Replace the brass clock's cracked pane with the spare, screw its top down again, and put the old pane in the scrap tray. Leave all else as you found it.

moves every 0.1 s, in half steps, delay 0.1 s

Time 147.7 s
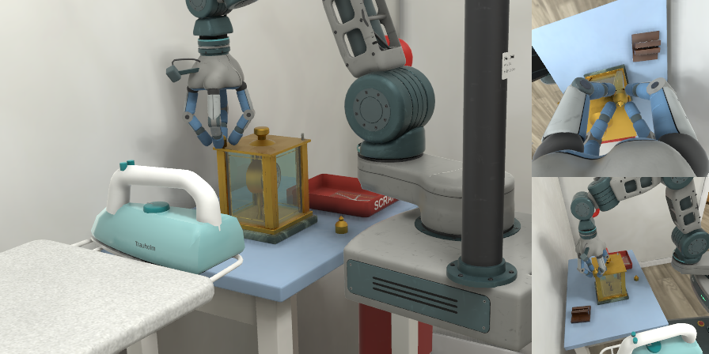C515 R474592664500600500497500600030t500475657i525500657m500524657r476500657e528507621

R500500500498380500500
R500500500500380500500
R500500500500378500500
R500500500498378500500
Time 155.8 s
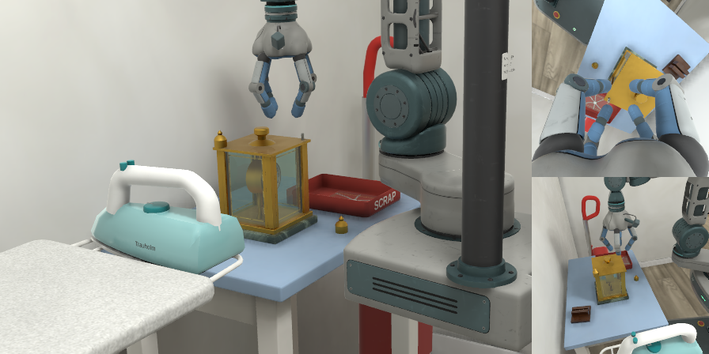C515 R508578660499600500430499571048t500466657i533500657m500534657r467500657e559502609

R576554492500420500500
R560576492498420500500
R546592495500418498500
R532602495500432498500
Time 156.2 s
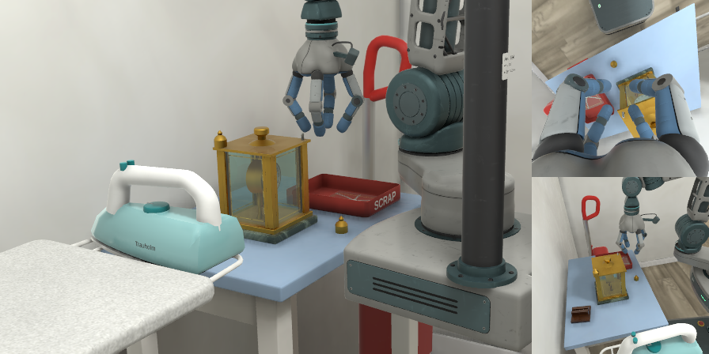C515 R524588657499600500402499519048t500466657i533500657m500534657r467500657e571502606

R522608496500456500500
R514610498500478500500e472500553
R508610499e466506568
R504588499e469512560
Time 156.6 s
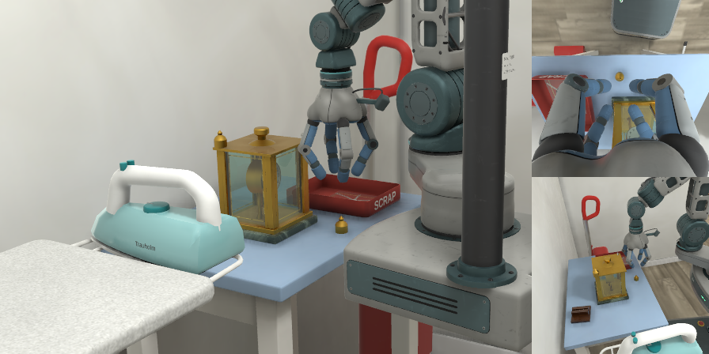C515 R530611657500600499401500483048t500466657i533500657m500534657r467500657e568502615

R502548500e483508533
R498516500
hold
hold
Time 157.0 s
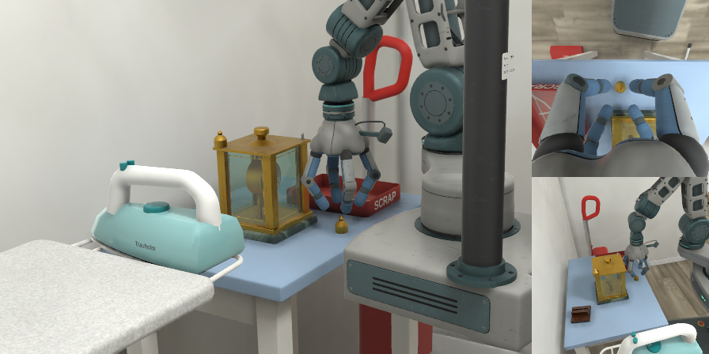C515 R530623656500600499401500483048t500466657i533500657m500534657r467500657e564504624

R500500500
hold
hold
R500522500t500504500i496500500m500495500r504500500
R500544502e481516531
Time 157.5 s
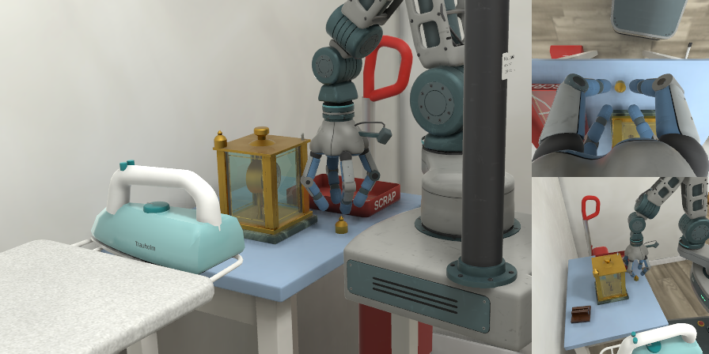C515 R530624656500600500401500483048t500466657i533500657m500534657r467500657e564504624

R500546502t500504500i496500500m500495500r504500500e483518531
R502534500t500504500i496500500m500495500r504500500e487516520
R500524500502500502500t500504500i496500500m500495500r504500500e490510514
R498518500t500504500i496500500m500495500r504500500e491508509
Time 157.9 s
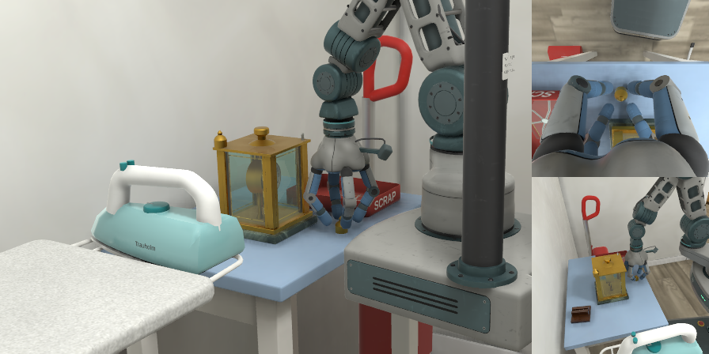C515 R530632657500600499401500483037t500471657i529500657m500528657r471500657e560507629

R500510500t500504500i496500500m500495500r504500500
Rt500504500i496500500m500495500r504500500
Rt500504500i496500500m500495500r504500500
Rt500504500i496500500m500495500r504500500
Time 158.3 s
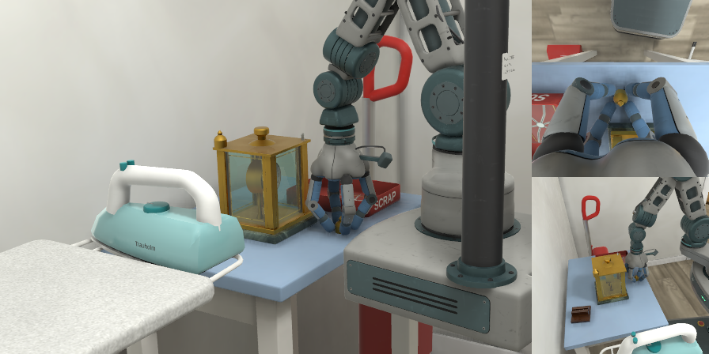C515 R530635657499600500401500483026t500476657i524500657m500522657r476500657e558508631

Rt500504500i496500500m500495500r504500500
Rt500499500i496500500m500500499r504500500
Ri501500500m500500499r502500500
Rt500505498i494500497m500491496r506500497
Rt500511496i487500494m500484493r513500494
Rt500513494i482500491m500479490r518500490
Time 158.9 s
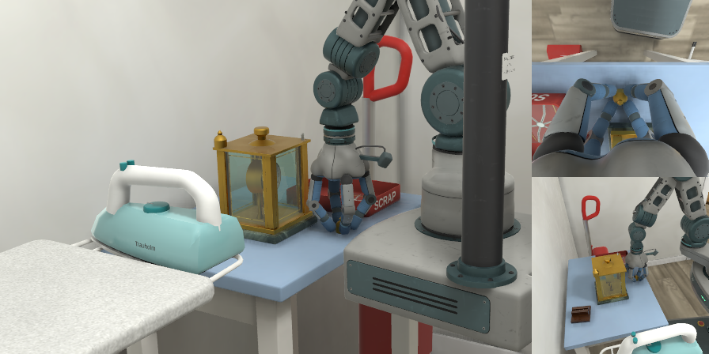C515 R530634657499600500401499483022t500478657i521500657m500519658r480500658e559508631

Rr517500491
Rm500481490
R500496500
R500484500
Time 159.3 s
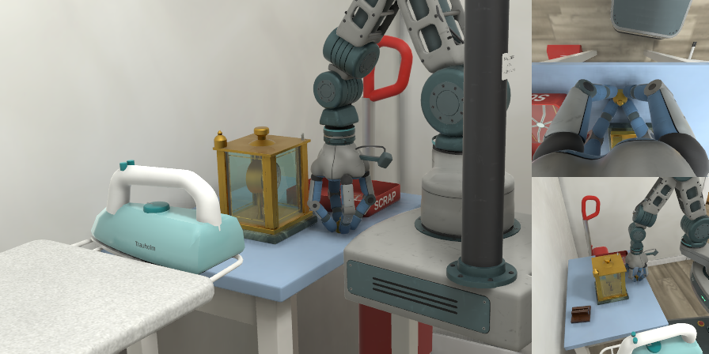C515 R530635657499600500401499483018t500480657i520500657m500518657r481500657e558508631

R500466500
R500440500
R500418500500496500500
R500402500500476500500
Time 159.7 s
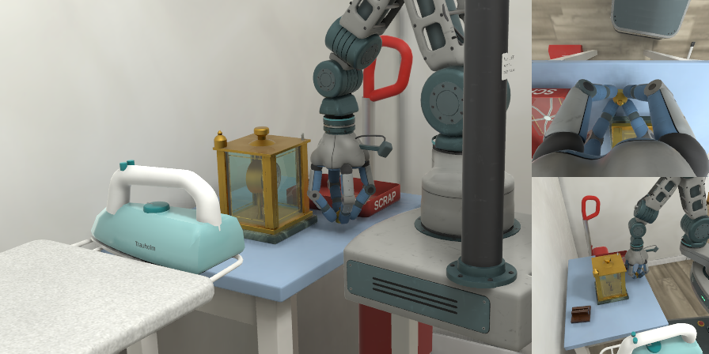C515 R530627657499600500401499483019t500480657i520500657m500518657r481500657e563505626

R500396500500450498500
R500398500498424498500
R498404500498406498500
R495408505498398500500
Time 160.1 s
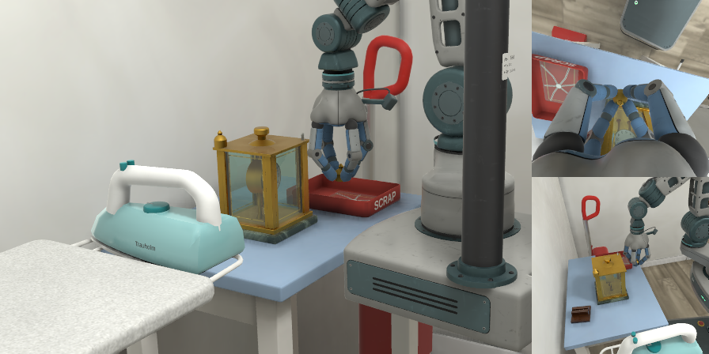C515 R530606657499600501412500452018t500480657i520500657m500518657r481500657e576502616

R489414508500400500500
R479434518500414500500
R468458527500424498500
R450482541500418498500
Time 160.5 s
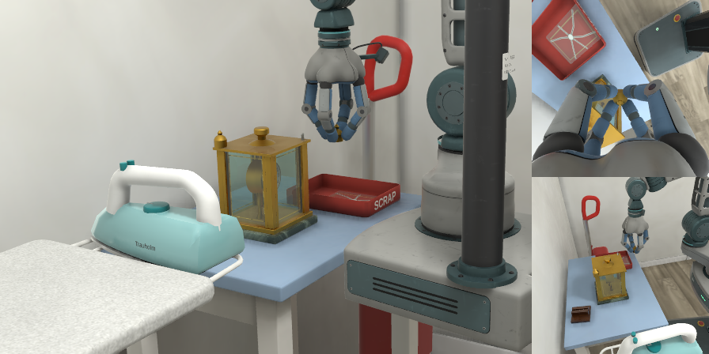C515 R528589658499600501463500407018t500480657i520500657m500518657r481500657e580502613

R437494551500410500500
R439502548500418500500
R453504538500436500500
R473506521500464502500
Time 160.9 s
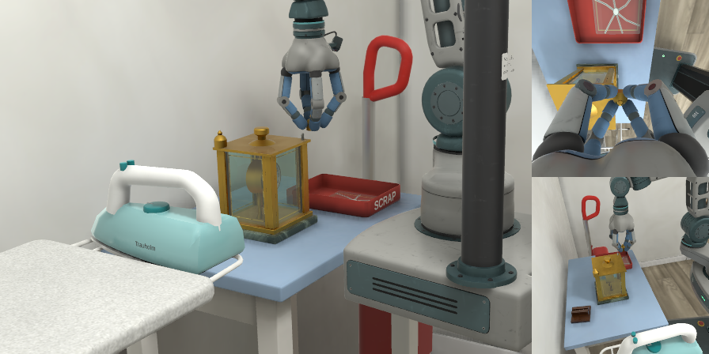C515 R517586668500600500522500403019t500480657i520500657m500518657r481500657e569504621

R491508508
R500506500502498502500
hold
hold
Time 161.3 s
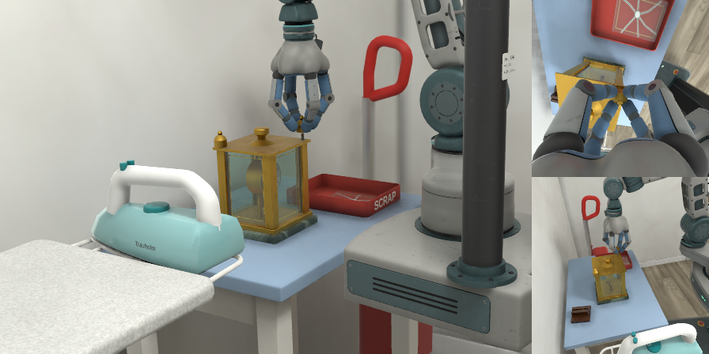C515 R513588671500600500538500407019t500480657i520500657m500518657r481500657e565504624

Rm500480489r515500492
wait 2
R500502500
R500506502
R500510500
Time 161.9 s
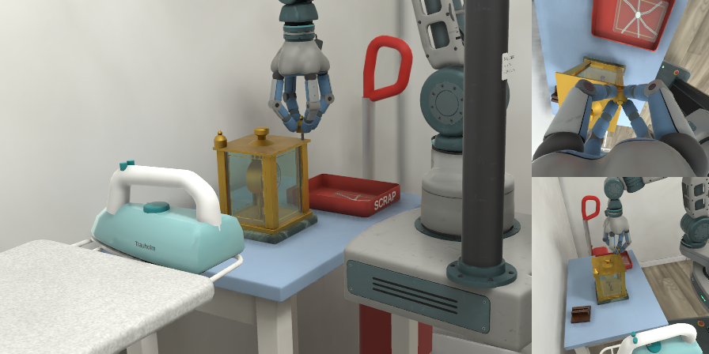C515 R513588671499600500538501407018t500480657i520500657m500518657r481500657e566504624

R502512500
R500512500
R500512500
R500508500
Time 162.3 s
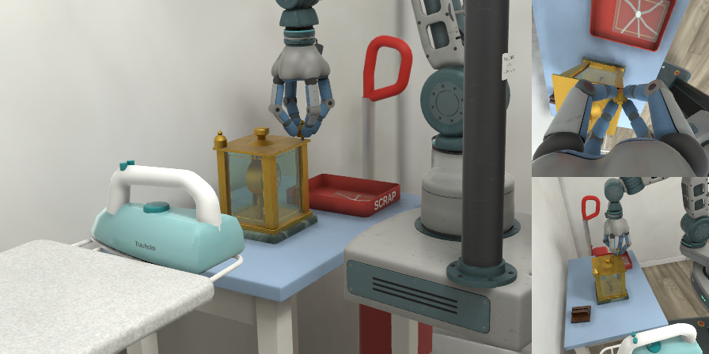C515 R514590671499600500538501407018t500480657i520500657m500518657r481500657e565505624

R500504500
hold
hold
R500502500500524498500
R502502502500550498500
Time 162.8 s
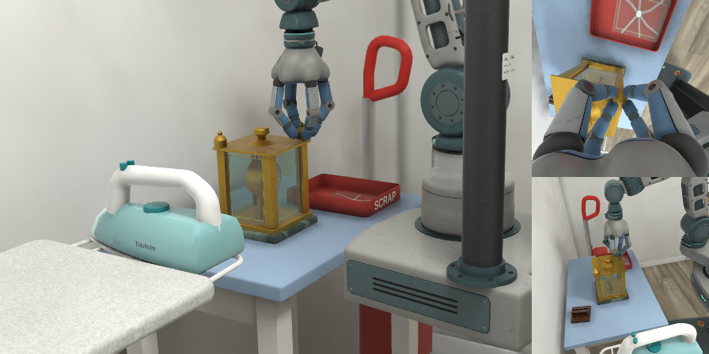C515 R513591671499600501538501407018t500480657i519500657m500518657r481500657e565505625

R502502502500580500500
R502502500500602500500
R502502500500614500500e498500502
R500502500500616500500
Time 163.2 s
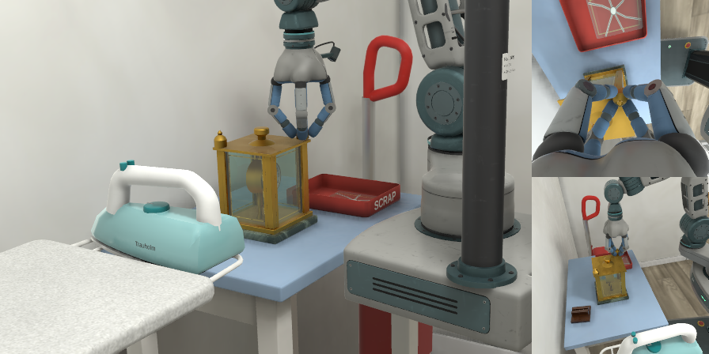C515 R513591671500600501486500401018t500480657i519500656m500518657r481500657e564504624

R502502500500616500500
R502502500498616500500
R502502500498616500500
R502502500500616498500
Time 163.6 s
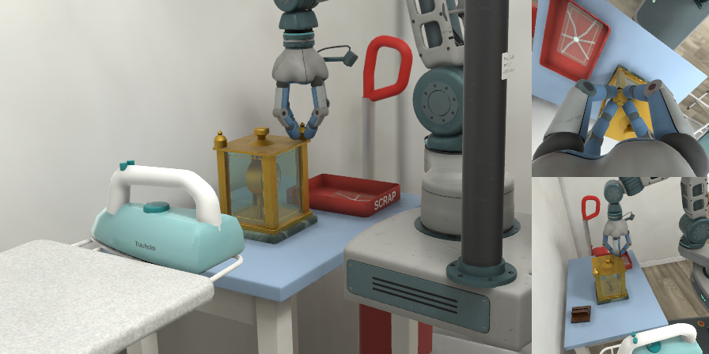C515 R513591671499600500417500444018t500480657i519500657m500518657r481500657e564504624

R502502500500616498500
R502502500500616498500
R502502500500616500500
R502502500500616500500e496500499
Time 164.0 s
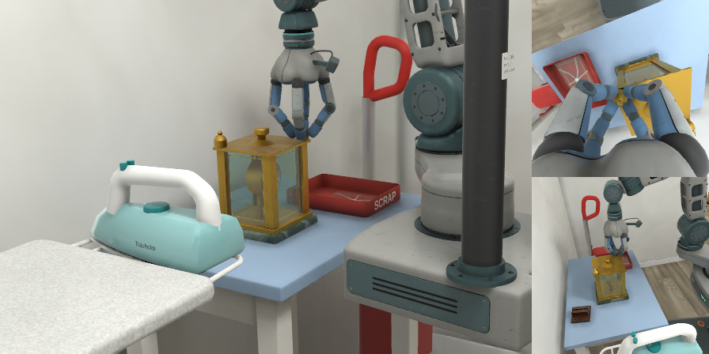C515 R513591671500600500403500525018t500480657i519500657m500518657r481500657e562503623

R502502500500614500500
R502502500500614500500
R502502500500616500500
R502502500500616500500m499479489r514500493
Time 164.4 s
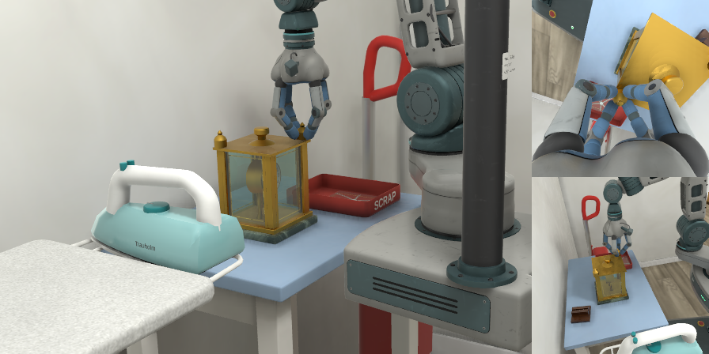C515 R513591671500600500453499588018t500480657i519500657m500518657r481500656e560503622

R502502500500614500500
R500502500500614500500
R500502500500614500500
R500502500500614500500e491500493
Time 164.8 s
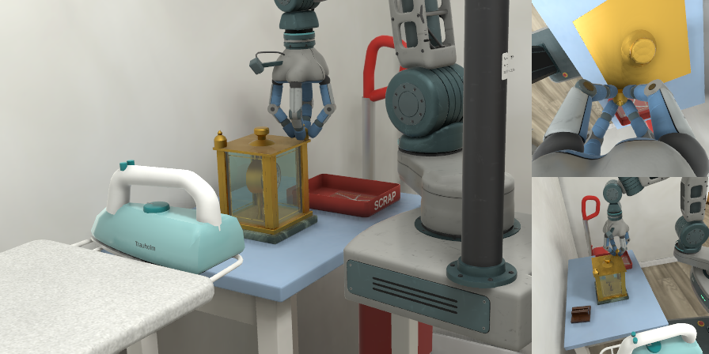C515 R514591671500600500535500594018t500480657i519500657m500518657r481500657e558503619

R500502500500614500500
R500502500500614500500
R500502500500616498500
R500502500500612498500
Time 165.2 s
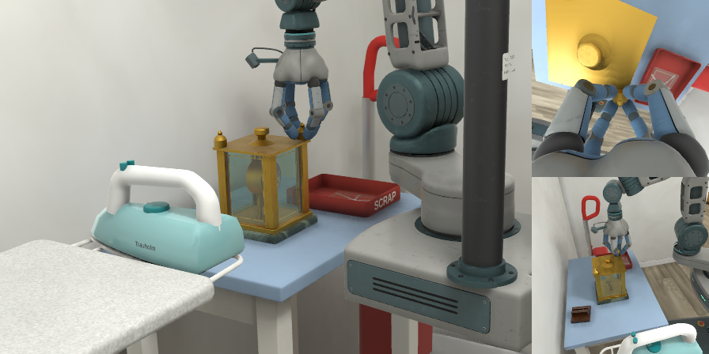C515 R514591671499600500593501537018t500480657i519500657m500517657r481500657e556502617

R500502500500592500500
R500502500502566500500
R500502500502536500500
hold
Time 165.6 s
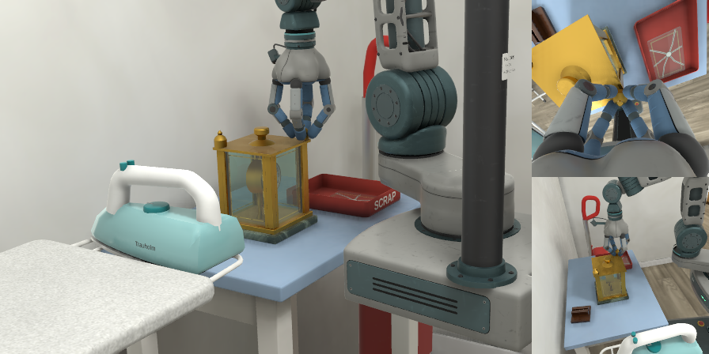C515 R514591671499600500596500471018t500480657i519500656m500517657r481500657e552502615

Ri485500492m499479488
hold
R500500500500500500500
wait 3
R500500500500494500500t500510496i487500494m499482490r512500495
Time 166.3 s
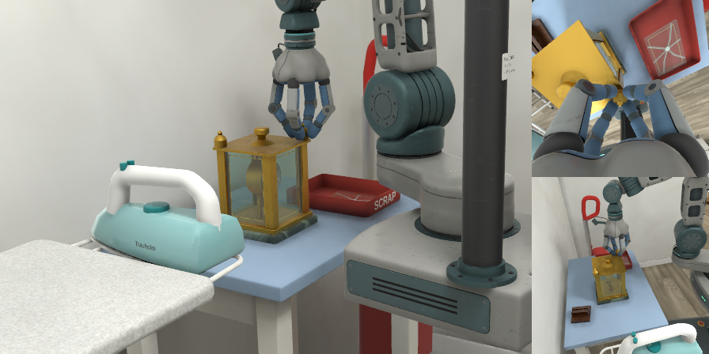C515 R514591671499600500594501465018t500480657i519500656m500517657r481500657e552502615

R500502502500488500500t500504498i494500498m500492496r505500498
R500502502500474500500t500499500i501500500m500501500r499500500
R500502500500456500500t500497500i503500500m500503500r497500500
R500502500500424500500t500497500i503500500m500503500r497500500
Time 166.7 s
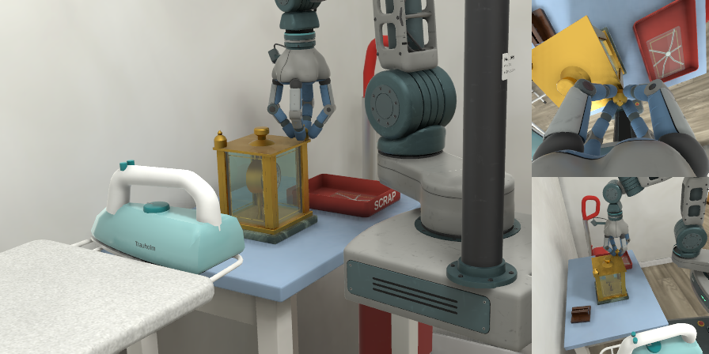C515 R514592671500600500598501479021t500479657i521500657m500519658r480500657e552502615

R500500500500396500500
R500500500500382500500
R500500500498378500500i501500500m500504500r499500500
R498500500498378500500t500499500i501500500r498500500
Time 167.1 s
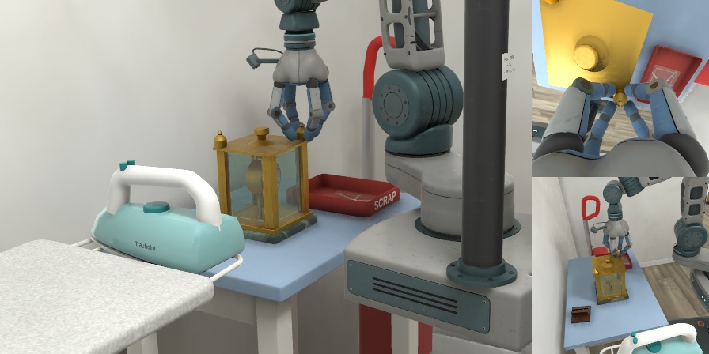C515 R514592671500600500586500551026t500476657i523500657m500521658r477500657e555502617

R500500502500378500500i502500500
R500498500500378500500e519502515
R500498500500378500500
R500500500498378500500
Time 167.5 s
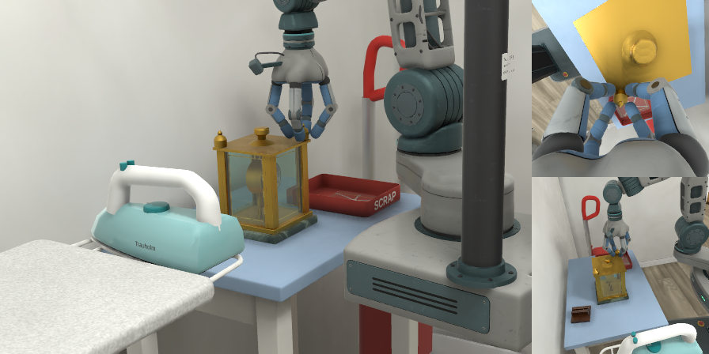C515 R514591671500600500514500599030t500475657i525500657m500525658r476500657e558503619

R500500500498380502500
R500500500498380502500
R502500500500378500500t500500501
R500500500500378500500
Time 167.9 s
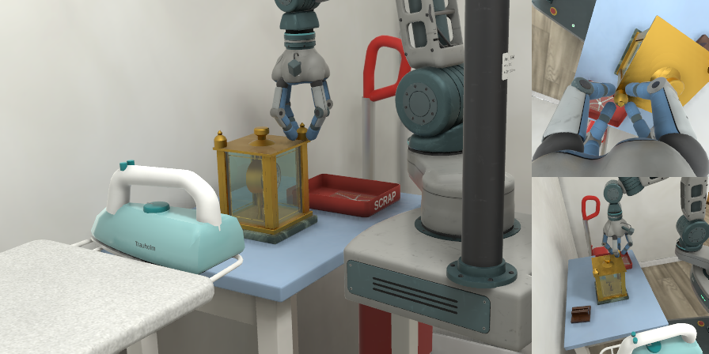C515 R514592671499600500432500573030t500475657i525500657m500525658r476500657e561503622

R498500500500378500500
R500500500500378500500
R500500500500380500500
R500498500500380500500
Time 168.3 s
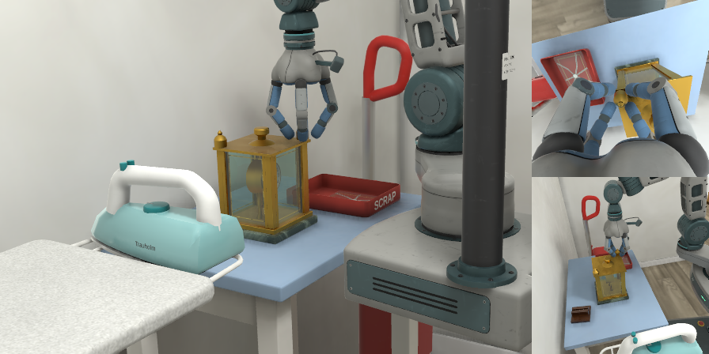C515 R514592671500600500400500493031t500475658i525500657m500525658r476500657e562504623

R500500500500378500500
R500500500500378500500
R500500500500378500500
R500500500500380500500
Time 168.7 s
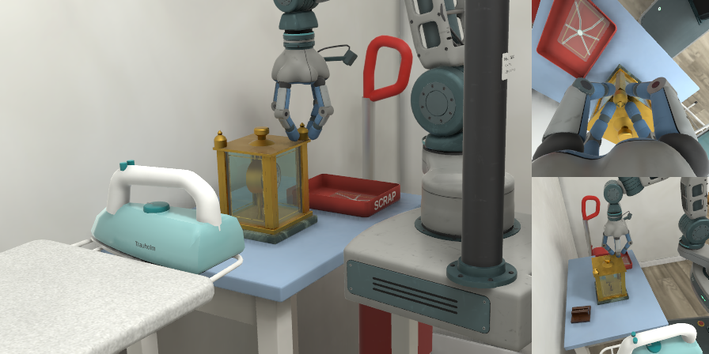C515 R514591671500600500443500418030t500475658i525500657m500525658r476500657e563504624

R500500500498384500500
R500498500498404500500
R500500500500432502500
R500500500500464502500
